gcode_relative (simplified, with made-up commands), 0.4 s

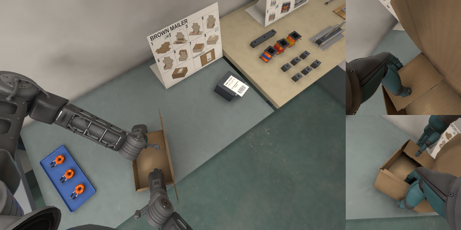R 171 92 798, -5 -3 -100, 79 61 -5, 36, tips 15 19 124, 21 69 125, 4 70 125, -12 66 122. L 320 224 850, -13 -9 -99, -83 -53 16, 53, tips 15 -12 124, 21 -81 125, 4 -80 125, -12 -80 122. Base. Head 26 69. Camera 210 24 1644, 33 16 -93, 44 -90 0

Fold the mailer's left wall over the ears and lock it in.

T1 G91 G1 X0.0 Y0.0 Z0.0 A0.0 B0.0 C0.0 S31.2
T1 M100 (thumb) -0.9 0.3 0.9
T1 M100 (index) 0.0 -1.8 -0.1
T1 M100 (middle) 0.0 -0.2 -0.2
T2 G91 G1 X2.9 Y3.6 Z-17.1 A1.1 B-1.7 C1.2 S44.5
T2 M100 (thumb) 1.1 -6.5 0.2
T2 M100 (index) 0.0 2.4 -0.5
T2 M100 (middle) 0.0 3.4 0.1
T2 M100 (ring) 0.0 6.9 0.1
